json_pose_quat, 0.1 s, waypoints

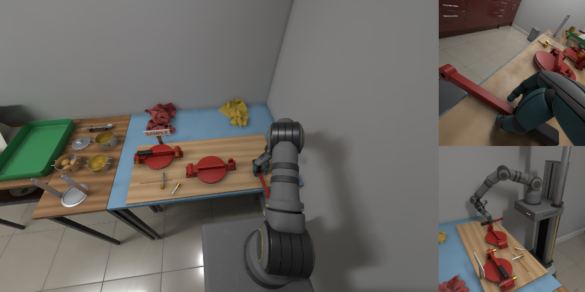R 404 -99 27, -34 -4 -94, -9 100 -1, 17, tips 13 19 104, 13 60 105, 5 37 62. Base. Camera 15 149 777, 61 -8 -79, -13 -99 0
{"arm": {"position": [0.404, -0.099, 0.027], "rotation": [0.173, 0.046, -0.984, 0.011], "gripper": 0.017, "thumb": [0.013, 0.019, 0.104], "index": [0.013, 0.060, 0.105], "middle": [0.005, 0.037, 0.062]}, "base": [0.000, 0.000, 0.000]}

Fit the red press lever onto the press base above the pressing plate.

{"arm": {"position": [0.403, -0.099, 0.025], "rotation": [0.171, 0.049, -0.984, 0.012], "gripper": 0.016, "middle": [0.005, 0.036, 0.063]}}
